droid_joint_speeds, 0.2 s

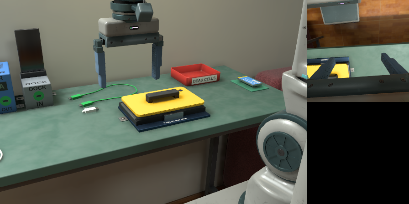R joints -11 -5 21 119 2 65 31, 344 186 190, 0 0 -100, 0 100 0, 110. Torso joints 392. Base. Camera -226 424 409, 81 -42 -41, -45 -89 1

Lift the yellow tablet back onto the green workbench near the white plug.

[-0.01, -0.05, 0.01, 0.03, 0.01, 0.00, 0.01, 0.00, 0.000, 0.148, 0.000, 0.00]
